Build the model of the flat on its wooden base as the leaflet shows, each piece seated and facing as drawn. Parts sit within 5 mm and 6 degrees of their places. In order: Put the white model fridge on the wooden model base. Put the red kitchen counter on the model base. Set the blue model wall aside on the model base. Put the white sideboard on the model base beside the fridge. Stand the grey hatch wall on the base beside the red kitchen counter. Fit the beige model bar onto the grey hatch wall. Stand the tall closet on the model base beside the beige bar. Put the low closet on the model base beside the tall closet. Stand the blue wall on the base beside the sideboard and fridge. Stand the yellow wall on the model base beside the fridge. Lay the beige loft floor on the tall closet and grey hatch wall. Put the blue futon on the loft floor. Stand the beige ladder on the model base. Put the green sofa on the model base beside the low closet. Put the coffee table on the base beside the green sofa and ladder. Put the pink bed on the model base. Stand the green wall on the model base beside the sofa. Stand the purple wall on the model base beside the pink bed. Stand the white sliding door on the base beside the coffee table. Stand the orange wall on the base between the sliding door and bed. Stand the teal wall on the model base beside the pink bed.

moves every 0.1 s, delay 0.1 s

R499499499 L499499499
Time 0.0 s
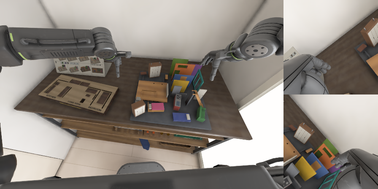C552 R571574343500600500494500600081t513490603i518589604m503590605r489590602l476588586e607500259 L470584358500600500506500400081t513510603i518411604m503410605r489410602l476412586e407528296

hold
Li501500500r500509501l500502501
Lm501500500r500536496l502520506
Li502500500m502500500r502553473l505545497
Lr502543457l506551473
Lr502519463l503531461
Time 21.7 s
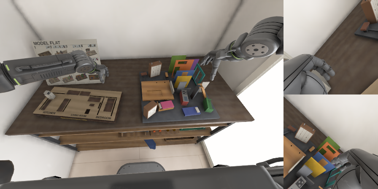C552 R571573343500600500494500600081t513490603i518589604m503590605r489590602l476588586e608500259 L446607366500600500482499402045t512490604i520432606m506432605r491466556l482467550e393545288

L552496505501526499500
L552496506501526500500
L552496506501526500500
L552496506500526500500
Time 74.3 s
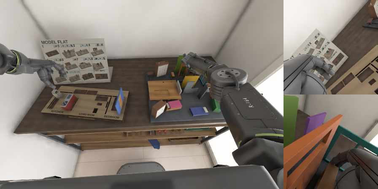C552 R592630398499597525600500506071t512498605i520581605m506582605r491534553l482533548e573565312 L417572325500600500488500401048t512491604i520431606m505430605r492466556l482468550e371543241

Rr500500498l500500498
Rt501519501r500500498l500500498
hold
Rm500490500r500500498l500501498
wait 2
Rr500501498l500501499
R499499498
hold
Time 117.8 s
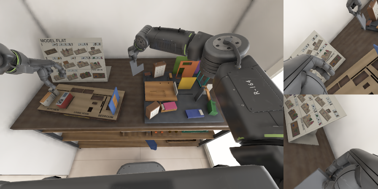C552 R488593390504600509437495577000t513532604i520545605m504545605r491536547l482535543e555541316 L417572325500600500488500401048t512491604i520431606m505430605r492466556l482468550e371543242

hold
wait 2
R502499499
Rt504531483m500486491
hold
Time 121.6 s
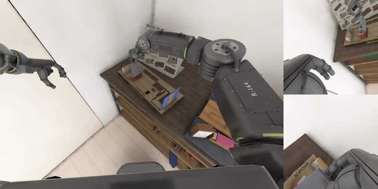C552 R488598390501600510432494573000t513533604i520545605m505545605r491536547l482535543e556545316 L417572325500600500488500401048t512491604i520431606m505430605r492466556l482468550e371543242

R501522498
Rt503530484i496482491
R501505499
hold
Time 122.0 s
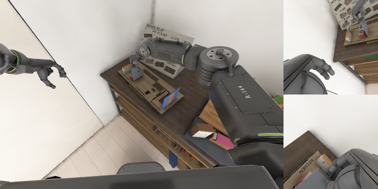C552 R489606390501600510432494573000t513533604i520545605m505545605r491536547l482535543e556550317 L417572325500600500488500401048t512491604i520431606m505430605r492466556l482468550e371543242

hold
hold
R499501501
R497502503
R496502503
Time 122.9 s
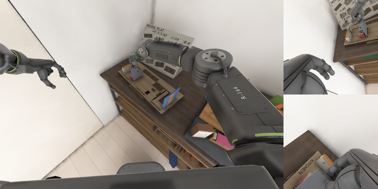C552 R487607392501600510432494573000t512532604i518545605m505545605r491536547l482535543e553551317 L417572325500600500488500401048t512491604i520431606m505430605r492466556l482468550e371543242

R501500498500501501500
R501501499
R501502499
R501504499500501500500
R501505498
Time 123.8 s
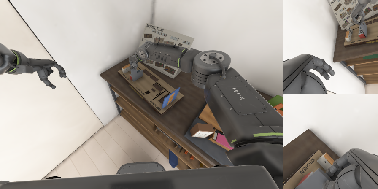C552 R487610392500600509433494574000t512532604i518545605m505545605r491536547l482535543e553553317 L417572325500600500488500401048t512491604i520431606m505430605r492466556l482468550e371543242

R508505504495500507500
R508507504495500507500
R506508503t503530484i498483491
hold
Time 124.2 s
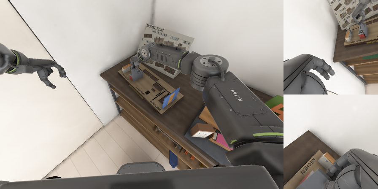C552 R489611393494600505433493574000t512532604i518545605m505545605r491536547l482535543e553556317 L417572325500600500488500401048t512491604i520431606m505430605r492466556l482468550e371543242

hold
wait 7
Rt501516493i499491496m500493496
Rt501500500i500499500m500499500
Rt500499500i500501500m500501500
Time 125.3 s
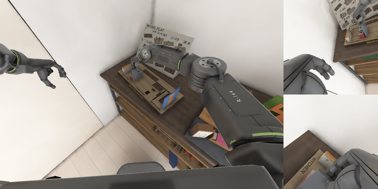C552 R489612393493600504433493574001t512532604i519546605m505545605r491536547l482535543e553557316 L417572325500600500488500401048t512491604i520431606m505430605r492466556l482468550e371543242

Rt500499500i499501500m500501500
R501500498t500499500i500502500m500502500
Rt500498500i500503500m500503500
Rt500494500i500506500m500507500r500500502l500499502
Rt501496500i501505500r500499503
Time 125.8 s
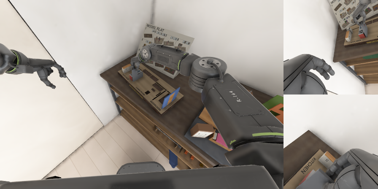C552 R489613393493600504433493574006t512529604i518548605m505548605r491536547l482535543e553557316 L417572325500600500488500401048t512491604i520431606m505430605r492466556l482468550e371543242

Rm500504500r500498506l501498505
Rl500500503
R501495498r500500503l500500503
R501487498r500500502
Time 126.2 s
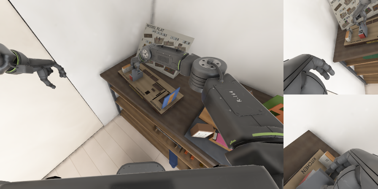C552 R489613393493600504433493574015t513525604i519553605m505554605r491534552l482533547e553558316 L417572325500600500488500401048t512491604i520431606m505430605r492466556l482468550e371543242

R502475498e504484500
R504462497500501500500r500500502
R514457490500502500500t500494500i501506500m500506500l501500501
R528459480499505499500t500492500i501508500m500508500
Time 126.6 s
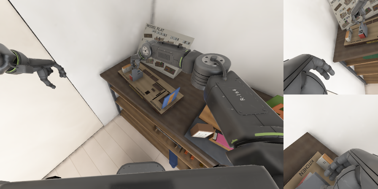C552 R489607393493600504433492574016t513525604i519553605m505554605r491534554l482534549e554554317 L417572325500600500488500401048t512491604i520431606m505430605r492466556l482468550e371543242

R542467469499507499500i500507500
R551474462498509499500m500503500l500499501e564466484
R556478459498509499500e564469479
R557480458498509499500e562473474
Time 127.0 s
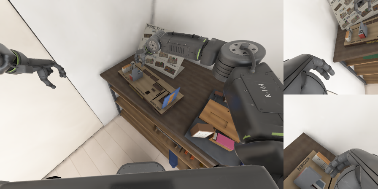C552 R501595384494600504439493579031t513518604i520561605m505561605r491534555l482533550e575540313 L417572325500600500488500401048t512491604i520431606m505430605r492466556l482468550e371543242

R557481458498510499500e560479470
R557482458498510499500e557484467
R557482458498510499500e554487464
R557482458497510499500e551489461
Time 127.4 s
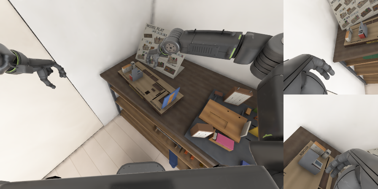C552 R516590374496600504446494584032t513517604i520561606m505561605r491534556l482533550e589535306 L417572325500600500488500401048t512491604i520431606m505430605r492466556l482468550e371543242

R557482458497509499500
R557482458497509499500
R557482458498509498500
R557482458498510498500
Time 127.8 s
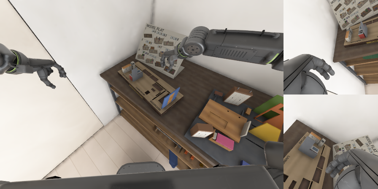C552 R533584361496600503455496589032t513517604i520561606m505561605r491534556l482533550e605533293 L417572325500600500488500401048t512491604i520431606m505430605r492466556l482468550e371543242

R557481458498510498500
R556481458498510499500
R556481459498510499500
R555482460498510498500
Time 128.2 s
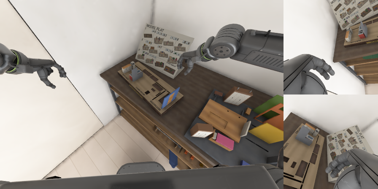C552 R551578349498600502465497594032t513517604i520561606m505561605r491534556l482533550e618535277 L417572325500600500488500401048t512491604i520431606m505430605r492466556l482468550e371543242

R550484463498509498500
R543486468498507498500
R532490476498505499500
R519494485
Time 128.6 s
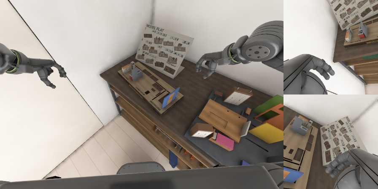C552 R566573338499600501474499597032t513517604i520561605m505561605r491534556l482533550e625542262 L417572325500600500488500401048t512491604i520431606m505430605r492466556l482468550e371543242

hold
hold
hold
hold
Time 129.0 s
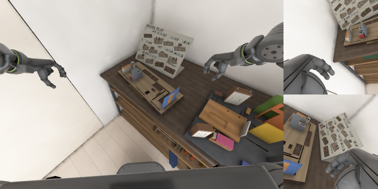C552 R571572334500600500477500597032t513517604i520561605m505561605r491534556l482533550e627544257 L417572326500600500488500401048t512491604i520431606m505430605r492466556l482468550e371543242

R513501500500506500500
R527504502500511500500
R541506504500518500500
R550508505500521499500
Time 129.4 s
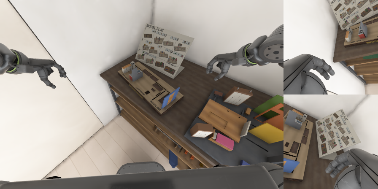C552 R576572335500600500483500599032t513517604i520561606m505561605r491534556l482533550e627545256 L417572325500600500488500401048t512491604i520431606m505430605r492466556l482468550e371543242

R555508505500523499500
R557509506500524499500
R558509506500525499500
R558509506501525499500
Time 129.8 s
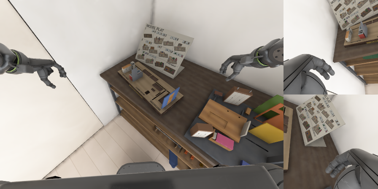C552 R592575337500600499507501600032t513517604i520561605m505561605r491534556l482533550e628548251 L417572326500600500488500401048t512491604i520431606m505430605r492466556l482468550e371543242

R558509506500525499500
R558509506500525499500
R558509505500525499500
R558509506501525499500
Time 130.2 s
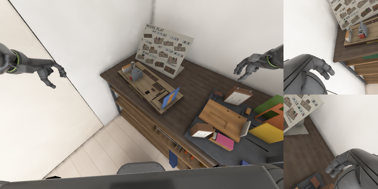C552 R610578339499600499533501594032t513517604i520561605m505561605r491534556l482533550e628550248 L417572326500600500488500401048t512491604i520431606m505430605r492466556l482468550e371543242

R558509506501525499500
R558508506501525499500
R558508506500525499500
R557508506500525499500
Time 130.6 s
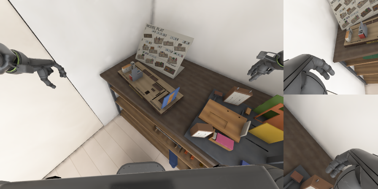C552 R628581342499600500557501582032t513517604i520561606m505561605r491534556l482533550e628550248 L417572326500600500488500401048t512491604i520431606m505430605r492466556l482468550e371543242

R557508506500525499500
R557509506500525499500
R557508506501525499500
R557508506501525499500e495488524 Le501500501
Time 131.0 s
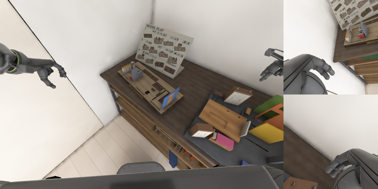C552 R645584344499600499576501565032t513517604i520561605m505561605r491534556l482533550e628549252 L417572326500600500488500401048t512491604i520431606m505430605r492466556l482468550e371543242

R557508506501525499500
R555507506500524498500
R548506505500521498500
R539505504500518498500
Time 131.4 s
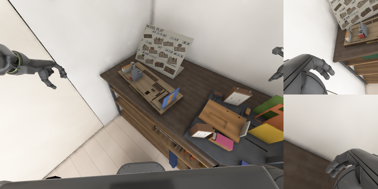C552 R663588346499600499590501543032t513517604i520561606m505561605r491534556l482533550e626546260 L417573325500600500488500401048t512491604i520431606m505430605r492466556l482468550e370544242

R526502502
hold
R505499500501503499500
hold
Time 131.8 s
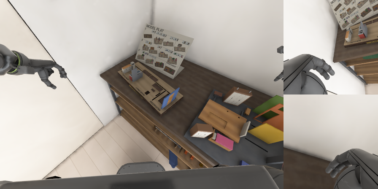C552 R671589347500600499595501531032t513517604i520561606m505561605r491534556l482533550e624545267 L417573325500600500488500401048t512491604i520431606m505430605r492466556l482468550e370544242

hold
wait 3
R499499499
R498499500
hold
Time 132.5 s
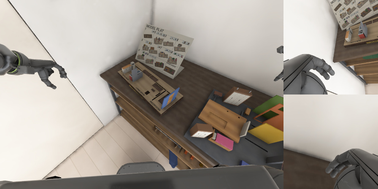C552 R671589347500600500595500531032t513517604i520561605m505561605r491534556l482533550e624545267 L417573325500600500488500401048t512491604i520431606m505430605r492466556l482468550e370544242

hold
hold
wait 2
Rt500497501i500504501m500496498
Rt500489502i498513502m499486489
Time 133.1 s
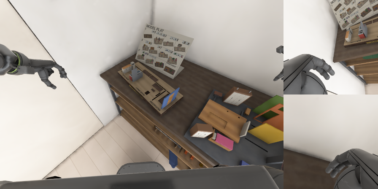C552 R671589347500600500595500531032t513517604i520561606m505561605r491534556l482533550e624545267 L417573325500600500488500401048t512491604i520431606m505430605r492466556l482468550e370544242

Rt500480500i496520500m499476473
Rt500477498i494521497m500481465
Rt500483497i495515496m501491471
Ri497508498m501498487
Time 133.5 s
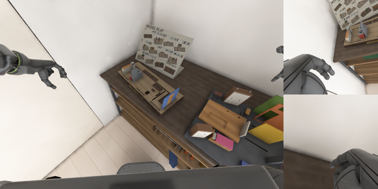C552 R671589347500600500595500531048t512499605i516581606m504538579r491534556l482533550e624545267 L417573325500600500488500401048t512491604i520431606m505430605r492466556l482468550e370544242

Rm500499495
Rm500500497
hold
hold
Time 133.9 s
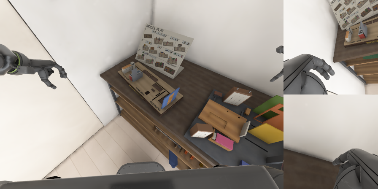C552 R671589347500600500595500531060t512490603i513589604m505536563r491534556l482533550e624545267 L417573325500600500488500401048t512491604i520431606m505430605r492466556l482468550e370544242

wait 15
R484500507499495499500t500509502i499492502
R468502516498489499500t500510502i500490502e497494505
R451503525496484498500t500509501i500492501e495493509
R441503530496481497500t500505500i500495500
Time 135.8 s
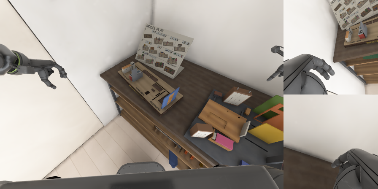C552 R665589350501600499593500536048t512498605i513581606m505536562r491534556l482533550e623544268 L417572325500600500488500401048t512491604i520431606m505430605r492466556l482468550e370544242

R434503533495479497500t500504500i500496500
R432504535495477497500t500504500i500496500
R431505535495477497500t501515500i501485500m500500498r500500498l501500498
R431505535495477497500t500503500i500498500m500501500r500499500l501500500
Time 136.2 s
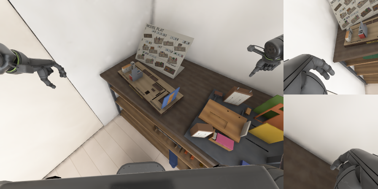C552 R646590360506600494583499556040t513503605i513575606m505536562r491534555l482533550e621542272 L417572325500600500488500401048t512491604i520431606m505430605r492466556l482468550e371544242

R430505535496477497500t500497500i500503500m500500501e481492532
R430505535496477497500m500500501r500500501l500500501e478491533
R430505535496477496500
R430505535497477496500
